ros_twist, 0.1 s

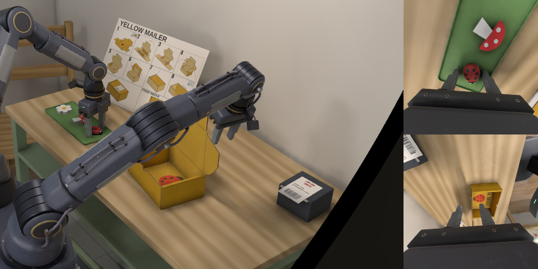R 596 -220 244, 3 34 -94, -100 10 0, 40. L 515 329 20, 0 -1 -100, 94 34 -1, 56. Base. Camera -441 -1342 1161, 56 65 -51, 78 -62 7

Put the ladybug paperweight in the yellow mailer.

right_twist: {linear: {x: 0.000, y: 0.000, z: 0.000}, angular: {x: 0.00, y: 0.00, z: 0.00}}
right_gripper: {position: 0.040}
left_twist: {linear: {x: 0.002, y: -0.005, z: -0.005}, angular: {x: 0.00, y: 0.00, z: 0.00}}
left_gripper: {position: 0.017}
cmd_vel: {linear: {x: 0.000, y: 0.000}, angular: {z: 0.00}}
